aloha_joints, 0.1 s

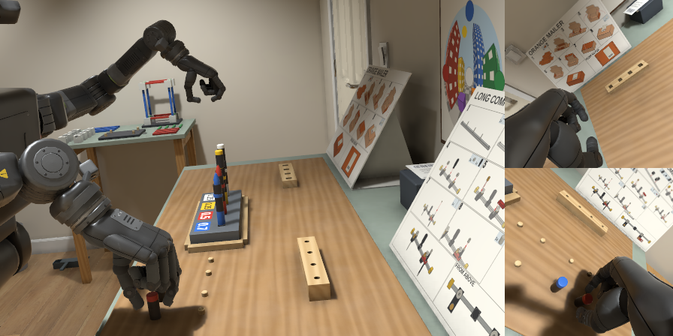R joints 86 89 -83 129 62 -61 47, 412 -356 42, 0 0 -100, 100 0 0, 14, tips 15 27 125, 15 67 125, 6 43 74, -10 40 66, -21 39 60. L joints 98 82 -61 109 84 -86 26, 443 417 215, 0 0 -100, -100 0 0, 15, tips 17 -26 107, 17 -68 108, 6 -43 74, -9 -40 66, -21 -39 59. Torso joints 231. Base. Camera 581 -996 371, -2 97 -24, 100 0 -10
[1.704, 1.432, -1.062, 1.898, 1.465, -1.501, 0.447, 0.15, 0.017, -0.026, 0.107, 0.017, -0.068, 0.108, 0.006, -0.043, 0.074, -0.009, -0.040, 0.066, -0.021, -0.039, 0.059, 1.501, 1.557, -1.441, 2.255, 1.084, -1.063, 0.826, 0.14, 0.015, 0.027, 0.125, 0.015, 0.067, 0.125, 0.006, 0.043, 0.074, -0.010, 0.040, 0.066, -0.021, 0.039, 0.060, 0.231, 0.000, 0.000, 0.000]

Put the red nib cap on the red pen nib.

[1.704, 1.432, -1.062, 1.898, 1.465, -1.501, 0.447, 0.15, 0.017, -0.026, 0.107, 0.017, -0.068, 0.108, 0.006, -0.043, 0.074, -0.009, -0.040, 0.066, -0.021, -0.039, 0.059, 1.501, 1.556, -1.441, 2.255, 1.084, -1.064, 0.826, 0.08, 0.015, 0.032, 0.125, 0.015, 0.062, 0.125, 0.006, 0.043, 0.074, -0.010, 0.040, 0.066, -0.021, 0.039, 0.059, 0.231, 0.000, 0.000, 0.000]
